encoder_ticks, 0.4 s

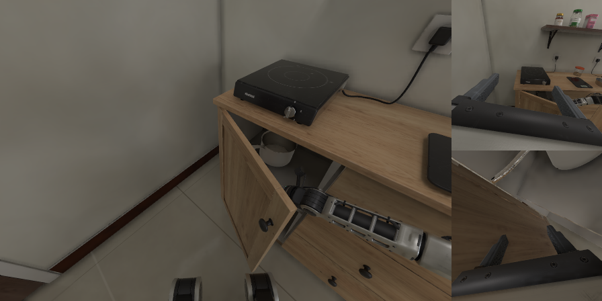R joints 18 49 -57 98 25 -19 -115, 462 -170 104, 65 46 -61, 11 -85 -52, 81. L joints 43 51 33 129 -75 85 0, 332 262 687, 68 -73 -7, -73 -66 -16, 110. Torso joints 217. Camera 121 -4 658, 71 -4 -71, -5 -100 0
2253,2609,1405,3162,2328,1833,734,81,2534,2633,2424,3511,1192,3015,2048,110,217

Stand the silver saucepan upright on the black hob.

2327,2456,1481,3032,2370,1728,784,93,2531,2631,2427,3512,1192,3016,2047,110,218
